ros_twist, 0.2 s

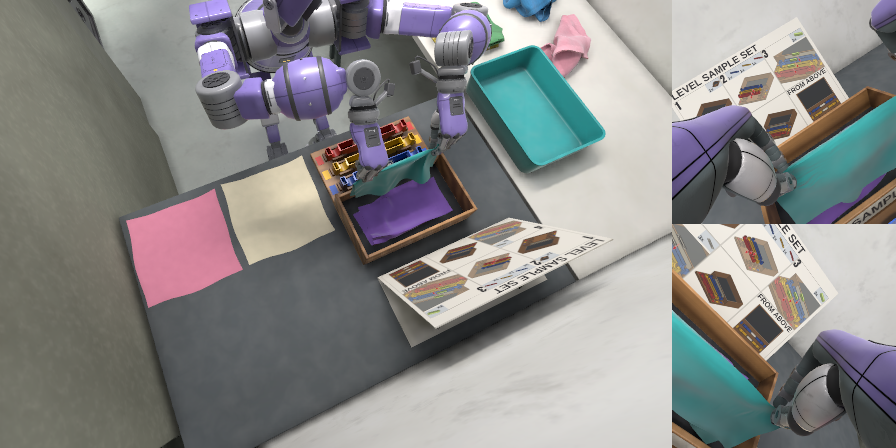R 594 49 180, 16 -25 -96, 98 11 14, 0, tips 14 37 125, 17 50 125, 7 45 63, -10 43 55. L 565 246 170, 14 -15 -98, -99 3 -14, 0, tips 17 -46 122, 17 -60 124, 7 -45 63, -10 -43 56. Base. Camera 916 -157 933, -29 13 -95, 31 95 4

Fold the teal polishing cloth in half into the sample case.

right_twist: {linear: {x: 0.000, y: 0.003, z: -0.031}, angular: {x: 0.02, y: 0.00, z: 0.00}}
right_gripper: {position: 0.000}
right_thumb: {thumb_x: 0.000, thumb_y: 0.000, thumb_z: 0.000}
right_index: {index_x: 0.000, index_y: 0.000, index_z: 0.000}
right_middle: {middle_x: 0.000, middle_y: 0.000, middle_z: 0.000}
right_ring: {ring_x: 0.000, ring_y: 0.000, ring_z: 0.000}
left_twist: {linear: {x: 0.000, y: 0.000, z: -0.030}, angular: {x: 0.00, y: 0.00, z: 0.00}}
left_gripper: {position: 0.000}
left_thumb: {thumb_x: 0.000, thumb_y: 0.000, thumb_z: 0.000}
left_index: {index_x: 0.000, index_y: 0.000, index_z: 0.000}
left_middle: {middle_x: 0.000, middle_y: 0.000, middle_z: 0.000}
left_ring: {ring_x: 0.000, ring_y: 0.000, ring_z: 0.000}
cmd_vel: {linear: {x: 0.000, y: 0.000}, angular: {z: 0.00}}
